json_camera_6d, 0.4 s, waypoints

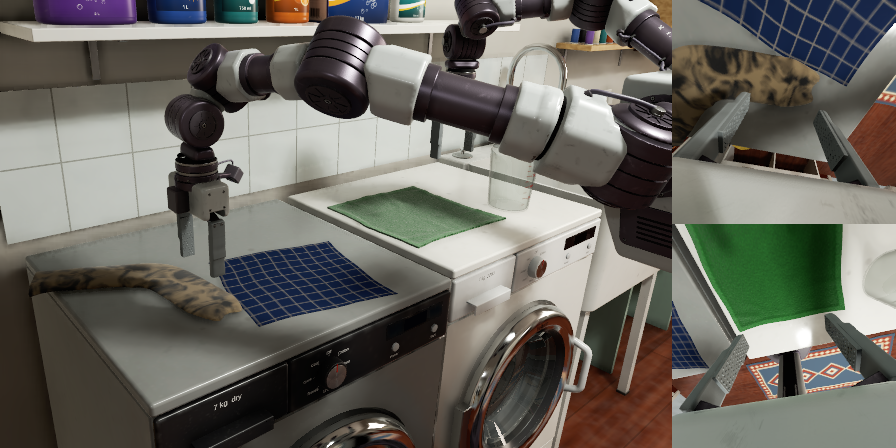R 258 -166 1302, -3 93 36, 76 -21 61, 104. L -217 58 955, -3 93 36, 66 29 -69, 86. Camera 1345, 3 -93 -36
{"right": {"position": [0.258, -0.166, 1.302], "rotation": [-0.649, -0.296, 0.701, 0.760, -0.215, 0.613], "gripper": 0.104}, "left": {"position": [-0.217, 0.058, 0.955], "rotation": [0.751, -0.218, 0.623, 0.659, 0.293, -0.693], "gripper": 0.086}}

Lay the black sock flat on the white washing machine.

{"right": {"position": [0.258, -0.166, 1.302], "rotation": [-0.649, -0.297, 0.701, 0.760, -0.214, 0.613], "gripper": 0.104}, "left": {"position": [-0.217, 0.120, 0.982], "rotation": [0.726, -0.232, 0.647, 0.687, 0.281, -0.670], "gripper": 0.086}}
